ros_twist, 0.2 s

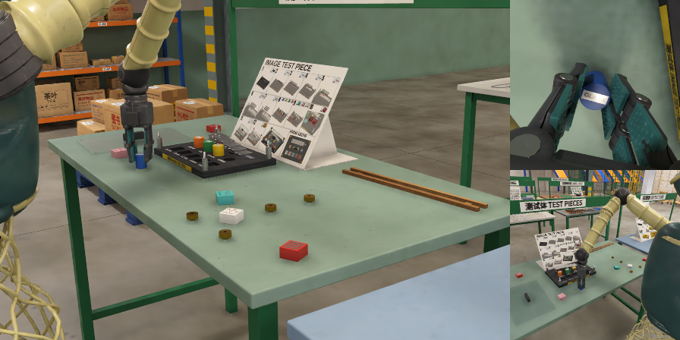R 557 190 39, 0 0 -100, 70 -72 0, 29. Base. Camera -268 -1333 466, 61 75 -27, 77 -64 -3

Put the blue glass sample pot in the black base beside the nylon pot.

twist: {linear: {x: -0.003, y: 0.003, z: 0.071}, angular: {x: 0.00, y: 0.00, z: 0.00}}
gripper: {position: 0.000}
cmd_vel: {linear: {x: 0.000, y: 0.000}, angular: {z: 0.00}}
